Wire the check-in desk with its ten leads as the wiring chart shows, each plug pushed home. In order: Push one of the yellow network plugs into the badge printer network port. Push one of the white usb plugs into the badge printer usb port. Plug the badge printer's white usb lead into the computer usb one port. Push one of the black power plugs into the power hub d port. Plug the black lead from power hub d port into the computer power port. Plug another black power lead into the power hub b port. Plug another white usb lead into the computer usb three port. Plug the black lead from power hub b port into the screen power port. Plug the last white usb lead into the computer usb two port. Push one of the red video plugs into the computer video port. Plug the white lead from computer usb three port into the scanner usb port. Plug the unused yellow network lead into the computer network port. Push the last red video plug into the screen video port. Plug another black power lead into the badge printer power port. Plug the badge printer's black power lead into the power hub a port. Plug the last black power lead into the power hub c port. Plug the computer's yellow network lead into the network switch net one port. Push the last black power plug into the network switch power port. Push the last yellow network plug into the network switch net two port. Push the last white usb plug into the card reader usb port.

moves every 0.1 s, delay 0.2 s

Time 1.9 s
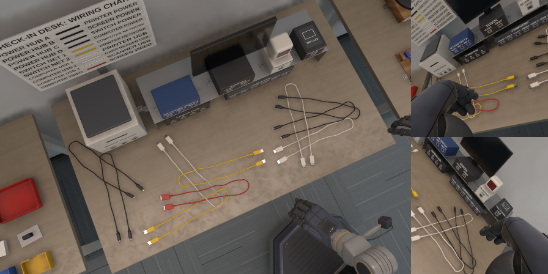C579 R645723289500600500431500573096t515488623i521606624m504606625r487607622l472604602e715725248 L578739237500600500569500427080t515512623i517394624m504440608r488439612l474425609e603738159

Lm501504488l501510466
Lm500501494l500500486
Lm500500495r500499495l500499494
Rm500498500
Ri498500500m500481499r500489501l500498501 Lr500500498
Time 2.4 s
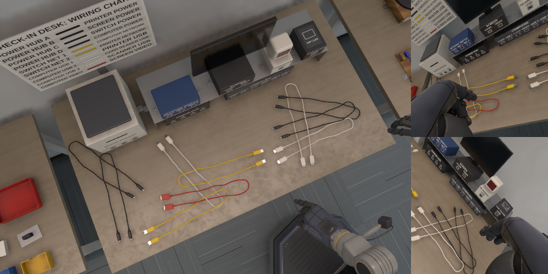C579 R645723289500600500431500573096t515488623i521606624m504606625r487607622l472604602e715725248 L578739237500600500569500427072t515512623i515394624m506457576r490461569l478462562e603738159

Ri496500500m500456485r500458494l502476507 Lr500500499
Ri495500500m502445462r502437467l506446496
Rm502460457r503451448l507440468
Ri498500500m502484470l505463455
Rm501496488l501490466
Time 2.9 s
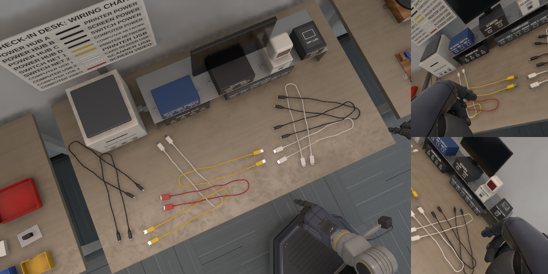C579 R645723289500600500431500573073t515488623i516604624m505547590r489542590l477549597e715725248 L578739237500600500569500427072t515512623i515394624m506457574r490460566l479461560e603738159

Rm500499494l500500486
Rm500500495r500500495l500501494
R500501499 L500501499
R500505499e500506500 L500505499e500506500
R500511498e500512501 L500511498e500513501
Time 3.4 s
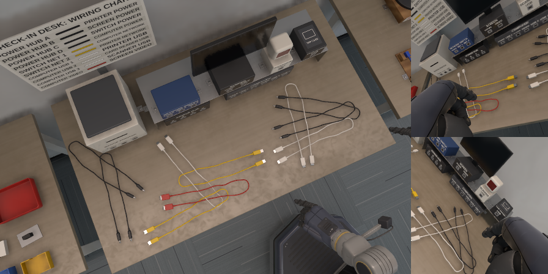C579 R645723289500600500431500573072t515488623i515606624m506544574r490540567l478539560e715725248 L578739237500600500569500427072t515512623i515394624m506457574r490460566l479461560e603738159

R500517498e500518501 L500517498e500518501
R500521499e500521499 L500521499e500520499
R500525499e499524494 L500526499e501521496
R500523498e499522496 L500523498e500521497
R500519498e500520500 L500519498e500520500
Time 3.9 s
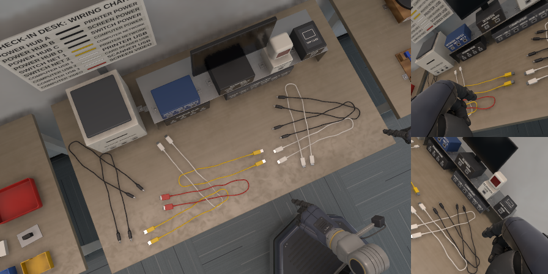C579 R645734289500600500431500573072t515488623i515606624m506544574r490540566l479539560e715735246 L578750237500600500569500427072t515512623i515394624m506457574r490460566l479461560e603748158

R500518499e500519501 L500518499e500520501
R500519499e500520500 L500520499e500520500
R501519499e500519501 L500519499e500520501
R501519498e500520501 L500519499e500520501
R500519498e500520501 L500519499e500520501
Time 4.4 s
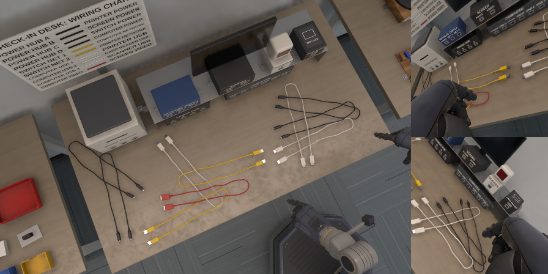C579 R645745289500600500431500573072t515488623i515606624m506544574r490540566l479539560e715746246 L578761237500600500569500427072t515512623i515394624m506457574r490460566l479461560e603759157

R500519498e500520501 L500519498e500520500
R500519499e500520501 L500519498e499520500
R500520499e500520500 L500520499e500520500
R500519499e500519501 L500519499e500520501
R500519499e500519501 L500519499e500520500
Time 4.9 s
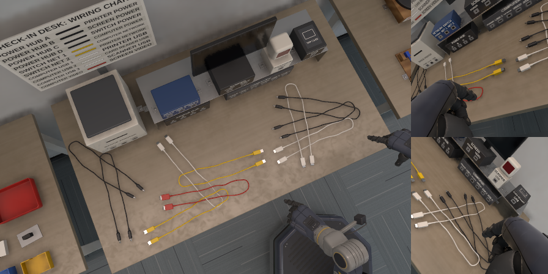C579 R645757289500600500431500573072t515488623i515606624m506544574r490540566l479539560e715758246 L578772237500600500569500427072t515512623i515394624m506457574r490460566l479461560e603770157

R500518498e500519501 L500519499e500520500
R500517498e500519502 L500518499e500520501
R500515499e501517505 L500515499e499519503
R500510499e501513507 L500510499e499516504
R500504499e500506505 L500505498e499508503
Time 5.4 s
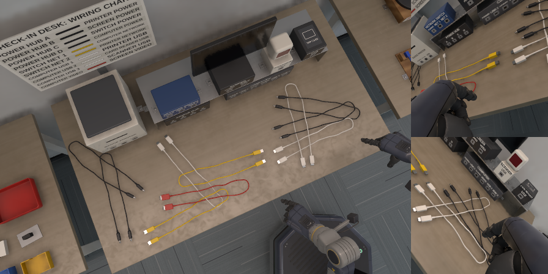C579 R645767289500600500431500573072t515488623i515606624m506544574r490540566l479539560e715768247 L578782237500600500569500427072t515512623i515394624m506457574r490460566l479461560e603781158

hold
hold
hold
hold
R498503495497501503500t500502501i500498501 L494497488503499497500t500498501i500502501
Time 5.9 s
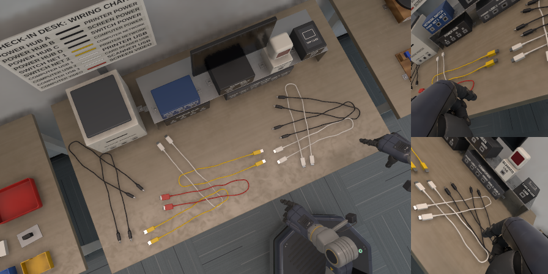C579 R645768289500600500431500573072t515488623i515606624m506544574r490540566l479539560e715770248 L578784237500600500569500427072t515512623i515394624m506457574r490460566l479461560e603783159

R495506491494502507500t500510502i500490502 L486493475506499494500t500490502i500510502
R493508487490503512500t500512501i500488501 L478491462511498489500t500488501i500512501
R493509486487503515500t500513501i500489500 L474489453515496484500t500487501i500511500
R493510487486504516500i500494498 L472488450517496483500i500506498
R493510487487504516500i500491488 L473488453517496485500i500509488
